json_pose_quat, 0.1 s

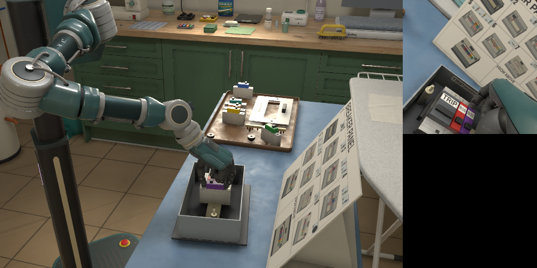R 231 -523 77, 0 0 -100, 81 -59 -1, 28, tips 13 14 124, 14 71 124, 7 45 62, -10 43 56, -22 42 50. Base. Camera -201 -1265 695, 41 78 -48, 88 -47 -1
{"arm": {"position": [0.231, -0.523, 0.077], "rotation": [0.003, -0.892, -0.452, 0.001], "gripper": 0.028, "thumb": [0.013, 0.014, 0.124], "index": [0.014, 0.071, 0.124], "middle": [0.007, 0.045, 0.062], "ring": [-0.010, 0.043, 0.056], "little": [-0.022, 0.042, 0.050]}, "base": [0.000, 0.000, 0.000]}

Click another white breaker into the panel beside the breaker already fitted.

{"arm": {"position": [0.232, -0.522, 0.089], "rotation": [0.005, -0.892, -0.452, 0.001], "gripper": 0.031, "thumb": [0.013, 0.013, 0.124], "index": [0.014, 0.075, 0.125], "ring": [-0.010, 0.043, 0.055], "little": [-0.021, 0.042, 0.050]}}
